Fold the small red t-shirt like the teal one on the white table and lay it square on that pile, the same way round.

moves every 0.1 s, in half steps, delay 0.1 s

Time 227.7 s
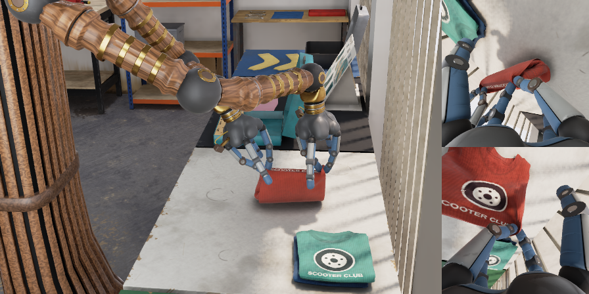C522 R571679655516599498589485457000t500493678i616500677m501512682r384500677e481594589 L527680660549587494413549492000t500508680i616500677m500489681r384500677e463625763

R531490461499500494500 L531488461499504490500
R531488461500500493500 L531490461497504491500
R532488459500500493500 L532490459497504491500
R532488459499500494500 L532490459498504492500e527488470
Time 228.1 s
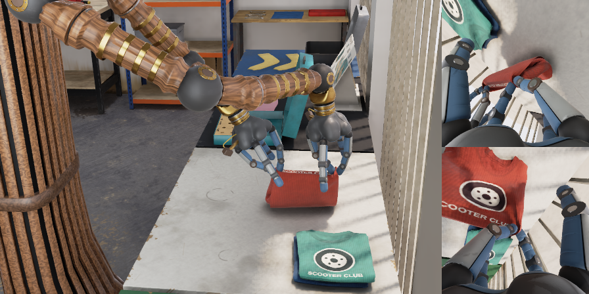C522 R578677646519598498588481457000t500493678i616500677m501512682r384500677e481593586 L535678651554584492416554494000t500508680i616500677m500489681r384500677e467625756

R533488462499500494500 L533490462498504492500e530486470
R531490461499500494500 L531490461498504492500e526488472
R528490459499500494500 L530488460498504492500e524488468
R526488457499500494500 L526488457498504492500e523488465
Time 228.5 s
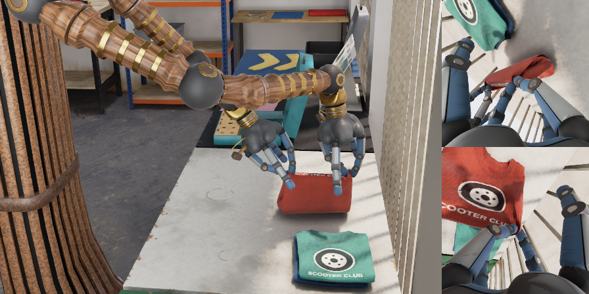C522 R587675636523597497588478457000t500493678i616500677m501512682r384500677e482590585 L543676642559580490419559496000t500508680i616500677m500489681r384500677e473622749

R519488455 L519488455498504492500e522488460
R512488450499500497500 L512488450e523488455
R510486446 L510488449501502496500e522488452
R509488451499500497500 L509488451501502496500e520488453
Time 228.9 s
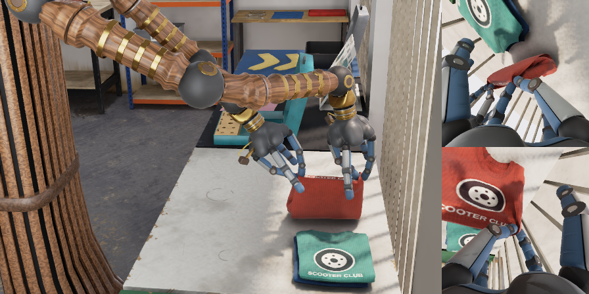C522 R591673627525597497587476458000t500493678i616500677m501512682r384500677e482589580 L547674632561578488421561498000t500508680i616500677m500489681r384500677e478620740

R508490460 L508490460e516488462
R503492473 L505492472499500497500e512490472
R499494487 L499494487
hold
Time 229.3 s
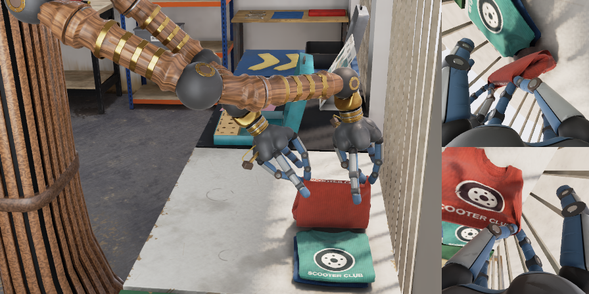C522 R593672619526597497587475458000t500493678i616500677m501512682r384500677e481588577 L549672624563577489422563498000t500508680i616500677m500489681r384500677e480618734

hold
hold
hold
hold
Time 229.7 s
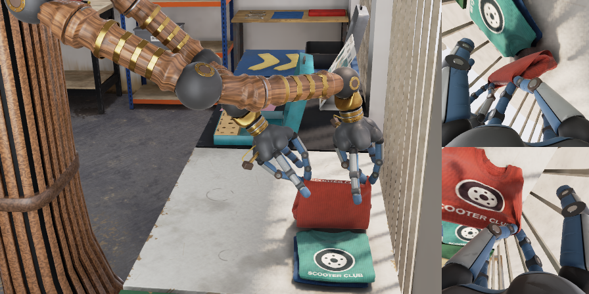C522 R593672619526597497587475458000t500493678i616500677m501512682r384500677e481588577 L549672624563577489423563498000t500508680i616500677m500489681r384500677e480618734

R498498503
L499498502
R498498503
hold
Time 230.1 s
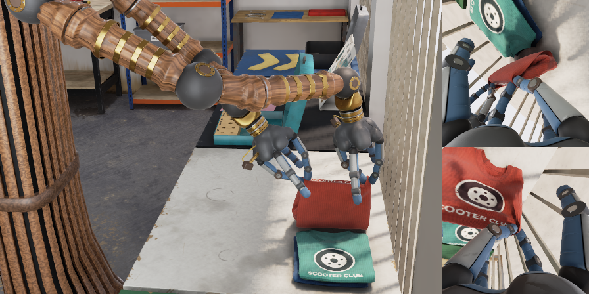C522 R593672619526597497587475458000t500493678i616500677m501512682r384500677e481588577 L549672624563577489423563498000t500508680i616500677m500489681r384500677e480618734

L496498502
hold
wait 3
R494494494 L497496493
R494492484 L496492485
